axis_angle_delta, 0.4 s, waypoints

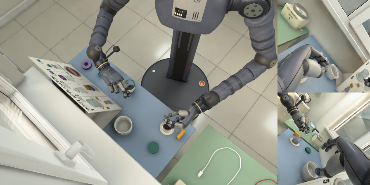R 429 -201 172, 44 37 -82, 37 76 54, 60, tips 15 9 125, 23 85 126, 7 84 125, -10 40 66, -21 39 60. L 471 30 126, 20 -97 -11, -96 -21 17, 0, tips 14 -41 124, 24 -52 125, 6 -53 125, -10 -43 56, -22 -42 51. Base. Camera 809 60 1144, -38 -17 -91, -31 95 -5

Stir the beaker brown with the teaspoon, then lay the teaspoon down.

right position: 0.0 0.0 0.0; gripper: 6.1; thumb: 0.0 -0.1 0.0; index: 0.0 0.0 0.0; middle: 0.0 0.0 0.0; ring: 0.0 0.0 0.0; little: 0.0 0.0 0.0
left position: 2.1 0.7 0.0; rotation: 0.38 -0.46 -0.80 0.1; gripper: 0.0; thumb: 0.1 -1.2 -0.5; index: -0.2 0.5 -0.2; middle: 0.0 0.6 -0.3; ring: 0.1 0.1 0.1; little: 0.1 0.1 0.1
base: 0.1 0.0 0.1
